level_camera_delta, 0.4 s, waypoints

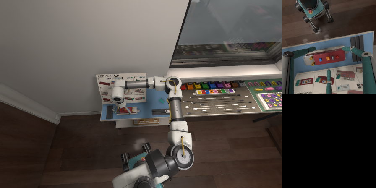R -150 935 369, 1 100 2, -79 0 61, 108, tips 0 -61 199, 52 30 199, -52 30 199. Base. Head -22 60. Camera 1009, 0 87 49, 100 0 0

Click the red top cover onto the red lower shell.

R502503488499589502507t500496500i504502500m497502500 B500500500
